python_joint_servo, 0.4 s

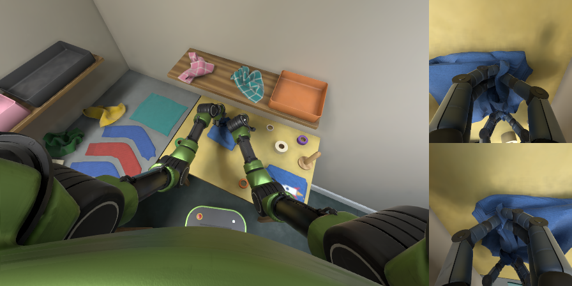R joints -22 15 75 -38 -56 -122, 630 -72 38, 18 -2 -98, -91 38 -17, 0, tips 0 -8 142, 12 9 145, -12 9 145. L joints -12 22 65 24 -42 152, 674 44 38, 12 -14 -98, 85 -49 17, 0, tips 0 7 142, 12 -10 145, -12 -10 145. Torso joints 670. Base. Camera 97 9 876, 45 6 -89, 13 -99 0
right.servo_j([-0.386, 0.266, 1.316, -0.671, -0.969, -2.128])
right.gripper.move(0.000)
right.move_thumb(0.000, -0.008, 0.142)
right.move_index(0.012, 0.009, 0.145)
right.move_middle(-0.012, 0.009, 0.145)
left.servo_j([-0.217, 0.385, 1.143, 0.423, -0.730, 2.650])
left.gripper.move(0.000)
left.move_thumb(0.000, 0.007, 0.142)
left.move_index(0.012, -0.010, 0.145)
left.move_middle(-0.012, -0.010, 0.145)
torso.move(0.670)
base.move(0.000, 0.000, 0.000)

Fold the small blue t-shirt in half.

right.servo_j([-0.376, 0.278, 1.301, -0.667, -0.961, -2.134])
right.gripper.move(0.031)
right.move_thumb(0.000, -0.025, 0.145)
right.move_index(0.012, 0.024, 0.146)
right.move_middle(-0.012, 0.024, 0.146)
left.servo_j([-0.219, 0.407, 1.112, 0.426, -0.724, 2.649])
left.gripper.move(0.030)
left.move_thumb(0.000, 0.025, 0.146)
left.move_index(0.012, -0.024, 0.146)
left.move_middle(-0.012, -0.024, 0.147)
